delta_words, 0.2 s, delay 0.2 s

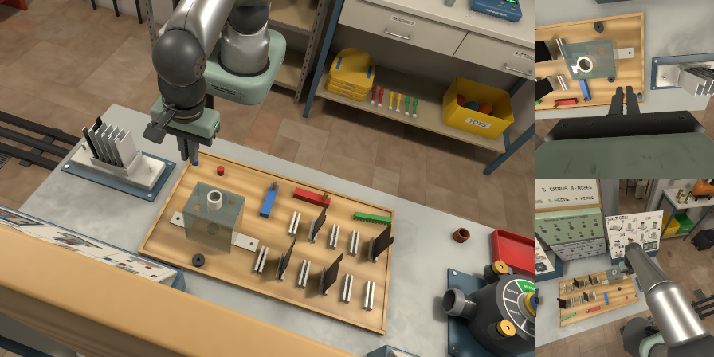R -86 548 436, 1 100 0, -96 1 30, 6. Base. Camera 757, 10 81 58, 99 -13 0

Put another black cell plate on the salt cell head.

R right 87 near 51 tipaway 0 open 2
